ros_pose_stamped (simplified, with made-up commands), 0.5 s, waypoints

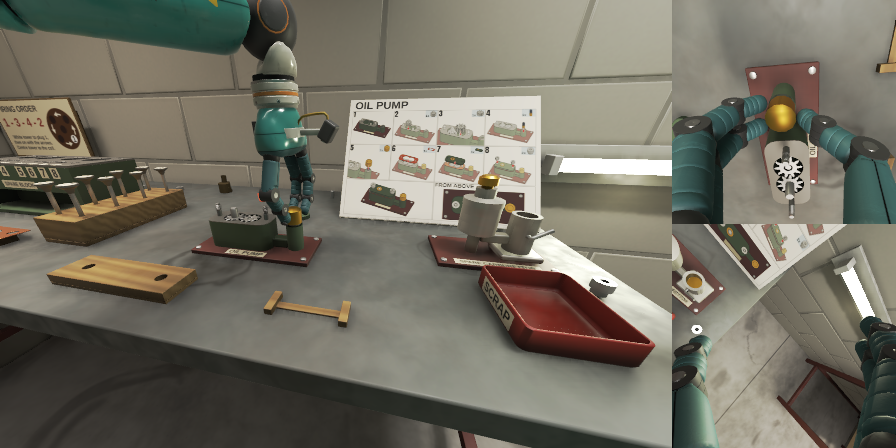R 475 -409 1134, 53 -20 -82, 52 -70 50, 126, tips 0 -75 146, 12 74 147, -12 74 147. L 541 66 898, 3 -4 -100, -93 36 -5, 26, tips 0 20 146, 12 -23 146, -12 -22 146. Base. Camera 197 -1 1020, 92 -1 -39, -2 -100 0
right_pose: {position: {x: 0.4745, y: -0.4089, z: 1.1336}, orientation: {x: 0.894, y: 0.337, z: 0.221, w: 0.197}}
right_gripper: {position: 0.1261}
right_thumb: {thumb_x: 0.0000, thumb_y: -0.0749, thumb_z: 0.1456}
right_index: {index_x: 0.0115, index_y: 0.0737, index_z: 0.1467}
right_middle: {middle_x: -0.0115, middle_y: 0.0737, middle_z: 0.1467}
left_pose: {position: {x: 0.5414, y: 0.0657, z: 0.8981}, orientation: {x: -0.566, y: 0.824, z: -0.027, w: 0.002}}
left_gripper: {position: 0.0256}
left_thumb: {thumb_x: 0.0000, thumb_y: 0.0203, thumb_z: 0.1456}
left_index: {index_x: 0.0115, index_y: -0.0227, index_z: 0.1465}
left_middle: {middle_x: -0.0115, middle_y: -0.0220, middle_z: 0.1464}
base: {forward: 0.0000, left: 0.0000, turn_left: 0.000}

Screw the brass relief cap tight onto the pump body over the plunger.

right_pose: {position: {x: 0.4748, y: -0.4092, z: 1.1334}, orientation: {x: 0.894, y: 0.337, z: 0.221, w: 0.197}}
right_index: {index_x: 0.0115, index_y: 0.0736, index_z: 0.1468}
right_middle: {middle_x: -0.0115, middle_y: 0.0736, middle_z: 0.1468}
left_pose: {position: {x: 0.5426, y: 0.0628, z: 0.8982}, orientation: {x: -0.927, y: 0.376, z: -0.011, w: 0.013}}
left_gripper: {position: 0.0280}
left_thumb: {thumb_x: 0.0000, thumb_y: 0.0233, thumb_z: 0.1456}
left_index: {index_x: 0.0115, index_y: -0.0225, index_z: 0.1464}
left_middle: {middle_x: -0.0115, middle_y: -0.0222, middle_z: 0.1463}
